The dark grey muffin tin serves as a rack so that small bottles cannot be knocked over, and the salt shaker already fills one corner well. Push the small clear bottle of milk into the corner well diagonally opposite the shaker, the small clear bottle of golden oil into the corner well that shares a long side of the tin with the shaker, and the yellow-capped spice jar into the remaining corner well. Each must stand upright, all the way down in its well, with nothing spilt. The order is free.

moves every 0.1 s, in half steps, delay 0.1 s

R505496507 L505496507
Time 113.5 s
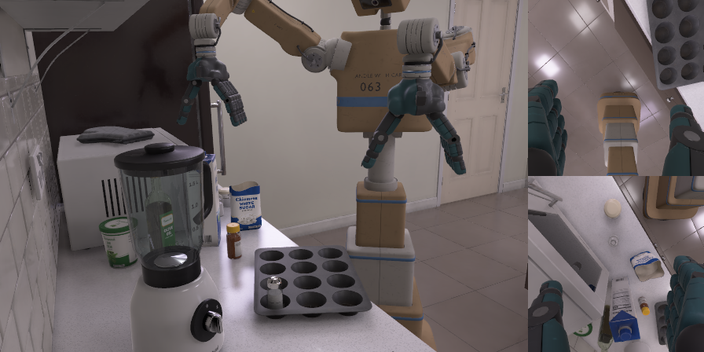C515 R452538585500600500598500478157t500404681i543593684m514593684r486593684l457593684e478440660 L578556488500600500402500521156t500597680i543407683m514407683r486407683l457407683e623510555

R505492503498498500500t500506500i500494500m500494500r500494500l500494500 L509504504
R501490496492496500500t500511500i500489500m500489500r500489500l500489500 L513514504498500502500
R501484484485492499500t500511500i500489500m500489500r500489500l500489500 L523528502499500504500
R499480474481488497500t500510499i500489500m500489500r500489500l500489500 L529538503499500506500
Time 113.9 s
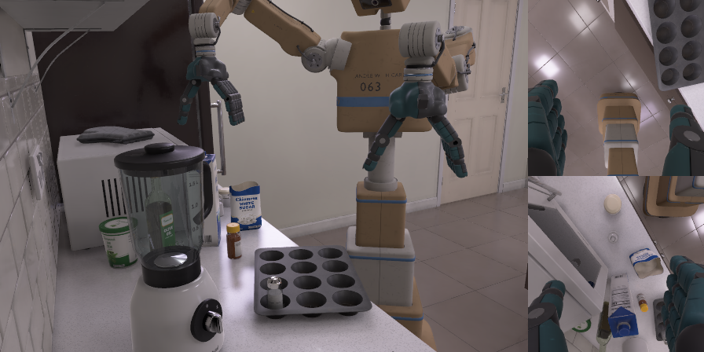C515 R451537583500600497598499480149t500411682i543585684m514585684r486585684l457585684e478441660 L579558488499600500402499521156t500597680i543407683m514407683r486407683l457407683e624512556

R497474464475484499500t500509499i500489500m500489500r500489500l500489500 L537552503497500507500
R494470456471482499500t500510499i500489499m500489499r500489499l500489499 L544562504495500507500
R491464453467480500500t500510499i500490499m500490499r500490499l500490499 L551568509495500507500
R489460453465480500500t500510500i500496500m500496500r500496500l500496500 L553568512495500507500
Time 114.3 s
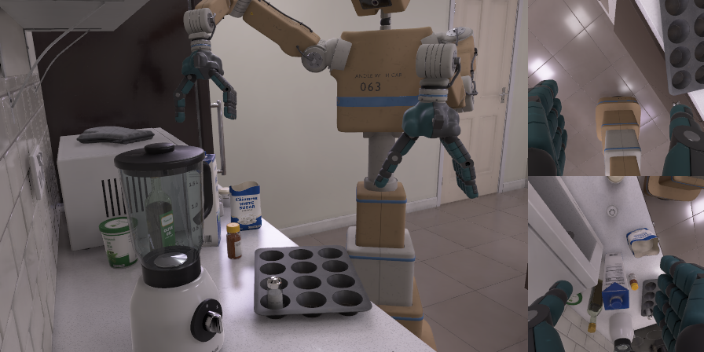C515 R450532573503598479600496493125t500422681i543572684m514572684r486572684l457572684e476443663 L587570487495600497402495521156t500597680i543407683m514407683r486407683l457407683e630526558

R489458455466482502500t500504500i500496500m500496500r500496500l500496500 L558570517497500505500
R490456457466482504500t500504500 L559566521494498503500
R488452458465484507500i500498500m500498500r500498500l500498500 L560560525494498503500
R487450462467484508500t500511501i500495501m500495501r500495501l500495501 L557556530496498503500
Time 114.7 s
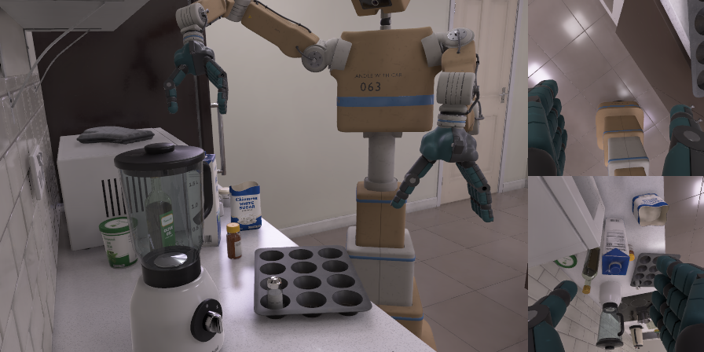C515 R446524561506590456600498509114t500428681i543567683m514567683r486567683l457567683e473446666 L599585491491599493402493521156t500597680i543407683m514407683r486407683l457407683e639544565

R486452468469486510500t500501500i500499500m500499500r500499500l500499500 L550546529496500503500
R489458476473490509500t500508500i500496500m500496500r500496500l500496500 L544536526496500503500
R493466485479494506500t500498499i500501499m500501499r500501499l500501499 L534524520498498500500
R497474493485496505500 L525518516
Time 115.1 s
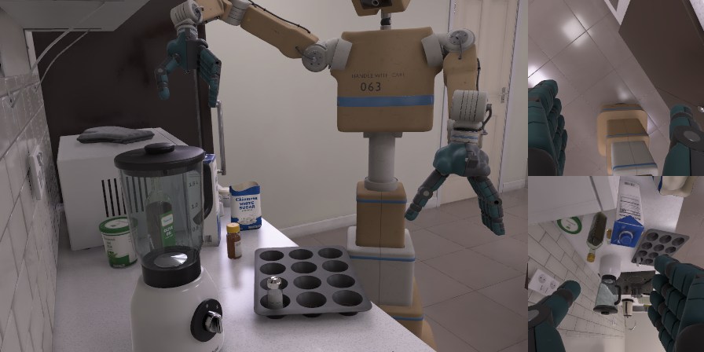C515 R442515552506579439598507518105t500433681i543564684m514564684r486564684l457564684e471450669 L608595497489599490403491521156t500597680i543407683m514407683r486407683l457407683e647557574

R500484500491496504500i500502500m500502500r500502500l500502500 L516510509500500500500
Rt500498500
R508494511498500500500
hold
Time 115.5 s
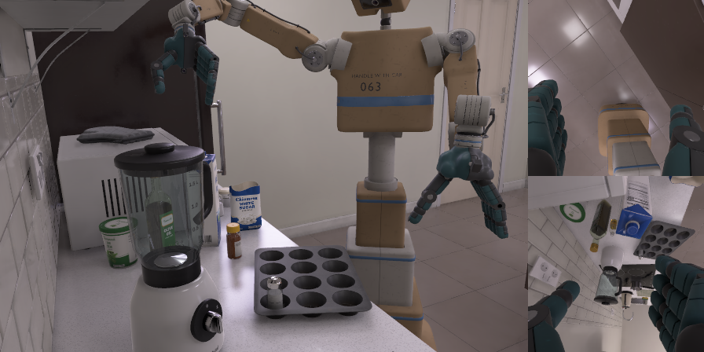C515 R441513550506576435598509519109t500431680i543566683m514566683r486566683l457566683e471450669 L611597498489599490402491520156t500597680i543407683m514407683r486407683l457407683e649560576

hold
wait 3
L505496503
L505494503
hold
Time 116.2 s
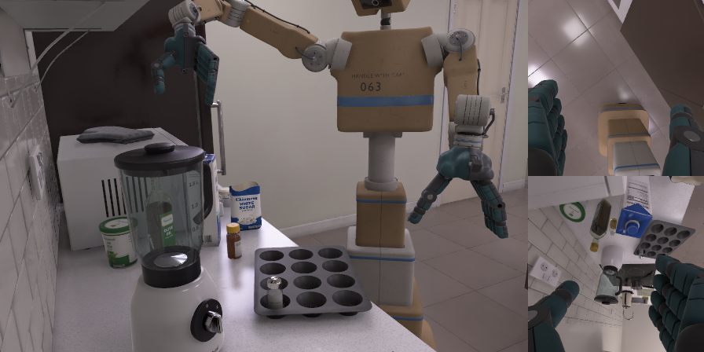C515 R441513549506576435598509519110t500431680i543566684m514566684r486566684l457566684e471451670 L611597498489599490402491520156t500597680i543407683m514407683r486407683l457407683e649560576

hold
hold
hold
R506496509497502496500
R505498505493506493500
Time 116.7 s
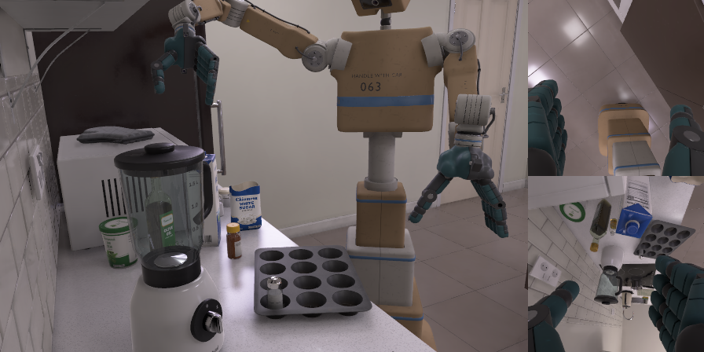C515 R441513549506575435598509519110t500431680i543566684m514566684r486566684l457566684e471451670 L611597498489599490402492520156t500597680i543407683m514407683r486407683l457407683e649560576

R504500501486512488500
R503500495480514481500 L503496504
R504502491475518476500e479552516
R508502486472520473500e472572522
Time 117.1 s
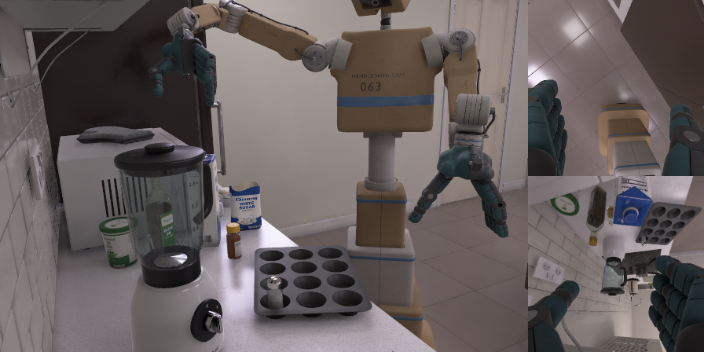C515 R439514546507567426600500510110t500431680i543566684m514566684r486566684l457566684e468456672 L611597498489599490402491520156t500597680i543407683m514407683r486407683l457407683e649560576

R515498481467520468500e474584521
R516494479467520466500
R522492477467518464500
R526488477467516464500
